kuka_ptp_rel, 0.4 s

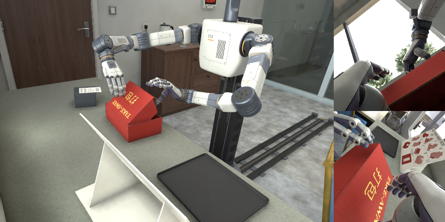R joints 80 20 -71 51 108 -75 -55, 672 -74 966, -5 7 -100, 14 99 6, 64, tips 15 7 124, 21 86 126, 4 86 125, -12 86 122, -28 89 109. L joints 58 26 -104 110 -59 -92 105, 551 14 958, 95 -10 -29, -29 3 -96, 96, tips 15 12 123, 21 -104 125, 4 -106 125, -12 -106 122, -28 -103 103. Torso joints 675. Base. Camera 1142 823 1366, -58 -69 -44, -78 62 6

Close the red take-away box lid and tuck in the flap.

R: PTP_REL {A1 1.48, A2 1.37, A3 -0.69, A4 2.78, A5 0.70, A6 -5.26, A7 5.79}
R: GRIP(64.3)
L: PTP_REL {A1 -0.45, A2 -1.16, A3 -0.68, A4 -3.58, A5 -4.26, A6 -1.46, A7 1.78}
